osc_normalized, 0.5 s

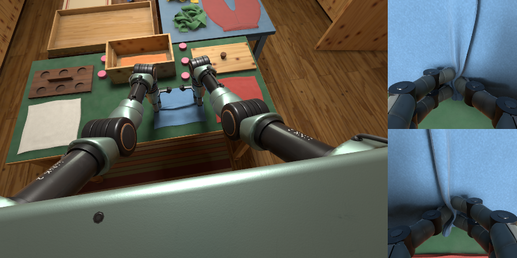R 596 -104 21, 1 0 -100, 100 0 1, 0, tips 0 -9 146, 12 6 147, -12 7 147. L 595 94 20, 1 0 -100, -100 0 -1, 0, tips 0 11 146, 12 -5 147, -12 -5 147. Base. Camera 114 -9 769, 41 -6 -91, -15 -99 0

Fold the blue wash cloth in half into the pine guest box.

[0.010, -0.001, 0.179, 0.000, 0.000, 0.000, 1.00, 0.000, 0.000, 0.000, 0.000, 0.000, 0.000, 0.000, 0.000, 0.000, 0.011, 0.003, 0.181, 0.000, 0.000, 0.000, 1.00, 0.000, 0.000, 0.000, 0.000, 0.000, 0.000, 0.000, 0.000, 0.000, 0.000, 0.000, 0.000]
